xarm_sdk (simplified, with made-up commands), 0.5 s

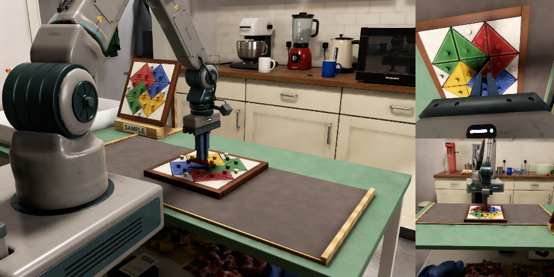R 535 -1 70, 0 0 -100, -99 16 0, 10. Base. Camera -332 -496 423, 84 46 -29, 48 -88 0
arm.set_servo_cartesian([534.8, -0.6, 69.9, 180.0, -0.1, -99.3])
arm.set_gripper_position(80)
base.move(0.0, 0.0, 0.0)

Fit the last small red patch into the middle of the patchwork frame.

arm.set_servo_cartesian([534.5, -2.0, 64.6, 180.0, -0.1, -99.3])
arm.set_gripper_position(3)
